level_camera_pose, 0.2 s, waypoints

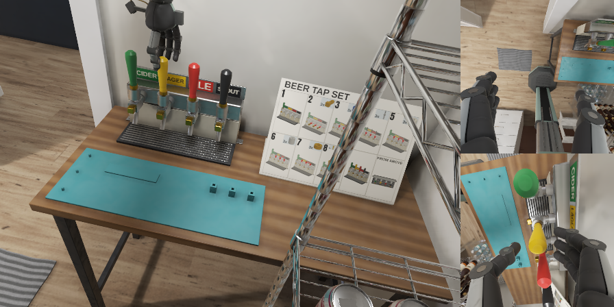R -139 379 795, 1 100 -2, 25 1 97, 56, tips 0 -37 145, 23 36 147, 0 36 147, -23 35 147. L -572 128 760, 0 100 0, 98 0 -17, 126, tips 0 76 145, 23 -74 147, 0 -74 147, -23 -74 147. Base. Camera 671, 8 66 75, 99 -12 0
R465595449501600498525501597056t500500500i500500500m500500500r500500500 L357532440500600500598500483126t500500500i500500500m500500500r500500500 B500500500

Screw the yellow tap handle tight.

R465588448500600498510502599056
